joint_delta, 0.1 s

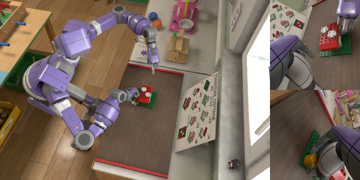R joints 91 42 -67 125 53 -59 -19, 481 -8 36, 46 0 -89, 4 100 2, 24, tips 15 25 124, 24 64 125, 6 64 125, -10 43 56. L joints 123 64 -81 104 104 -62 -23, 530 198 131, 0 0 -100, -50 87 0, 56, tips 15 2 125, 15 -95 126, 7 -43 74, -10 -40 66. Torso joints 287. Base. Camera 664 -801 1290, -13 56 -81, 97 24 0

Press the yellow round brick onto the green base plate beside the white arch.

R489498493485492513490485t505539483i496481492m500483492r500500500 L499498500496501500498499t500500500i500500500m500500499r500500500 B500500500
